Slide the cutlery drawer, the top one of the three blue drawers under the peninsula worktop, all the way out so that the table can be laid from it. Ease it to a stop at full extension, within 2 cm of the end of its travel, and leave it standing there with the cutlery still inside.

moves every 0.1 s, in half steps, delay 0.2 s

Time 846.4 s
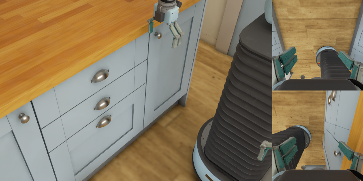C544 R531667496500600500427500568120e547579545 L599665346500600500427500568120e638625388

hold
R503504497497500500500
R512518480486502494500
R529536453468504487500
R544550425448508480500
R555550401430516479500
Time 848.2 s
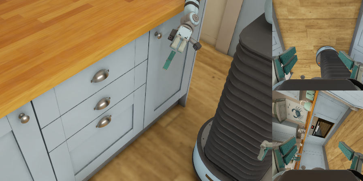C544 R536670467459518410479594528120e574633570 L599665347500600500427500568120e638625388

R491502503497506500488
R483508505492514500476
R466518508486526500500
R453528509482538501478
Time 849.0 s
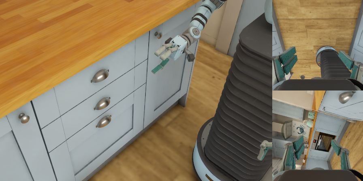C544 R521678468429502429486598517077e595661557 L599665347500600500427500568120e638625388

R429548498485554495500
R428548497486554494500
R429544496487554493500
R429540496489554494500
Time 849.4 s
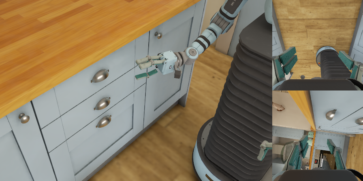C544 R505688468408496462492599508060e599674531 L599665346500600500427500568120e638625388

R428532497490552493500
R432522498492544491500
R445514500495530491500
R463506502497518494500
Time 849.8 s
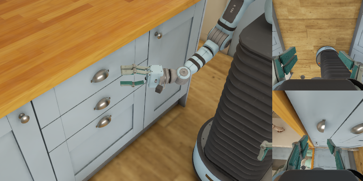C544 R490694467400497497497600501060e589674507 L599665346500600500427500568120e638625388

R480500505499510496500
R493500504
hold
hold
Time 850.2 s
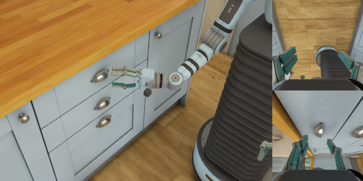C544 R485695467400500505500600500060e584672501 L599665346500600500427500568120e638625388

R482500501
R465502501
R458502499
R458502499501500499494
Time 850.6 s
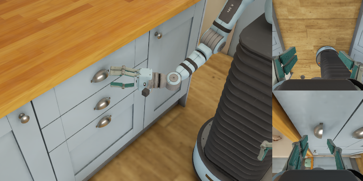C544 R481695468400500505500600500060e581670500 L599665346500600500427500568120e638625388

R465500501
R475500499499500499489
R486500500499500499500
R492500500
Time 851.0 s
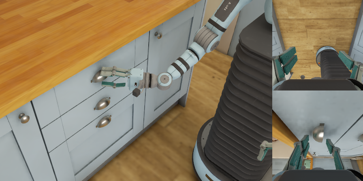C544 R474696468400500505500600500047e573666495 L599665346500600500427500568120e638625388

hold
hold
R500498500500500500460
R500498500500500500460
